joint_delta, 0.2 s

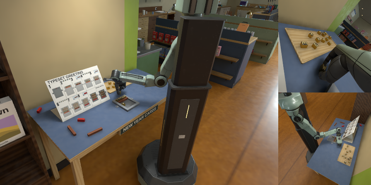R joints -82 14 85 -40 -104 93, 281 445 23, 4 -1 -100, 94 -35 4, 16, tips 20 31 148, 20 81 150, 8 52 89, -13 49 80. Torso joints 721. Base. Camera -1082 460 835, 85 -12 -51, -11 -99 4

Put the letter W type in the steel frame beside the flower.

R499500500500500500494t500503500i501496500m500500500r500500500 B500500500
